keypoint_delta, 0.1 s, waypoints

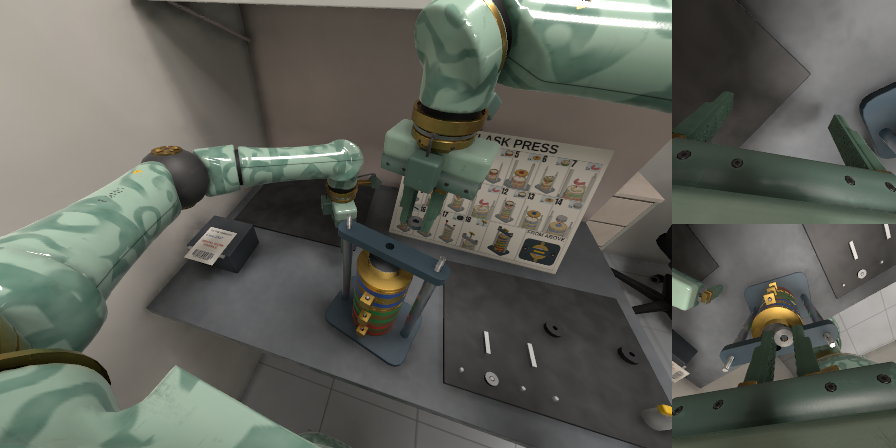R 115 246 253, 2 100 0, 80 -2 -60, 20. L 10 476 440, -2 100 1, 18 1 -98, 110. Base. Camera 539, 0 72 70, 100 0 0

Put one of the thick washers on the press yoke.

R421470519515499490481501514 L499501500502499499502500499 B500500500
